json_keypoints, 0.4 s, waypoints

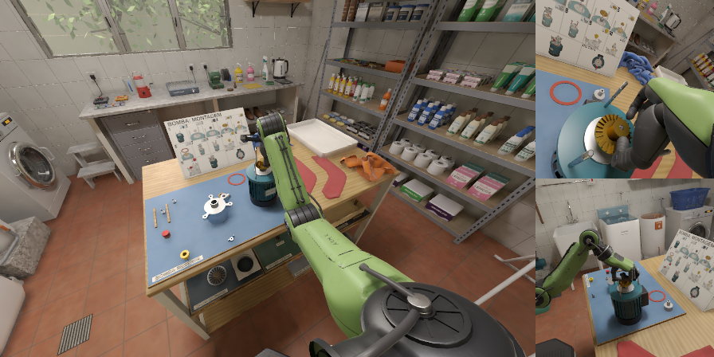R 664 -307 212, -1 0 -100, 91 -42 0, 18, tips 16 23 107, 17 68 107, 6 44 74, -10 40 66. Base. Head -27 41. Camera 124 -39 640, 67 -35 -65, -46 -89 0
{"arm": {"points": [664.5, -307.1, 332.2, 646.7, -298.9, 212.3, 681.0, -315.0, 212.1], "thumb": [16.0, 22.8, 106.5], "index": [17.1, 67.9, 107.4], "middle": [6.4, 43.5, 74.1], "ring": [-10.2, 40.0, 66.2]}, "base": [0.0, 0.0, 0.000], "head": [-0.477, 0.710]}

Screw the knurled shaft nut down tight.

{"arm": {"points": [668.3, -294.6, 331.9, 652.0, -288.1, 211.8, 684.9, -302.0, 211.9], "thumb": [17.2, 25.2, 106.1], "index": [17.1, 68.4, 107.5], "middle": [6.4, 43.5, 74.2], "ring": [-10.2, 40.0, 66.3]}}
